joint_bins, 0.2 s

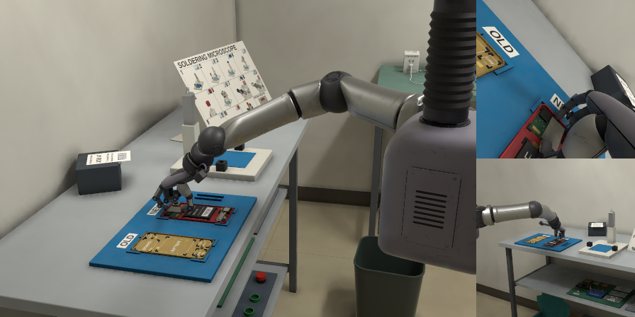R joints 97 35 62 76 81 34 -142, 641 -112 14, 0 6 -100, 97 23 1, 21, tips 14 16 91, 14 62 92, 5 38 54, -8 35 49. Torso joints 722. Camera -53 769 586, 47 -80 -37, -87 -49 -4

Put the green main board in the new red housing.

129 129 128 129 128 129 128 68 128 128 128 128 128 128 128 128 128 128 128 128 128
